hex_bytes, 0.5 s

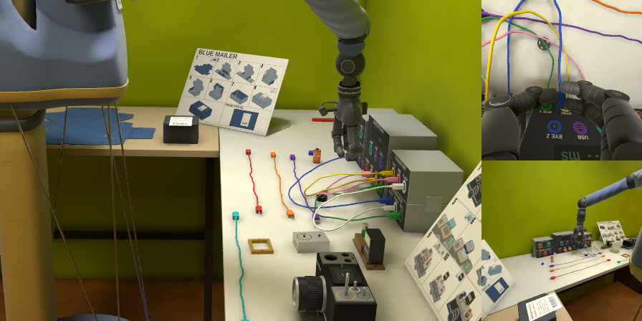R 308 530 1690, 6 99 8, -14 -8 99, 5, tips 0 -17 160, 15 6 160, -15 15 161. Base. Camera 640, 1 31 95, 100 -3 0

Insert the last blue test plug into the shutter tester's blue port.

6547C48CA8097F28EAFFF8007E781680081F81680081780F8008007FD
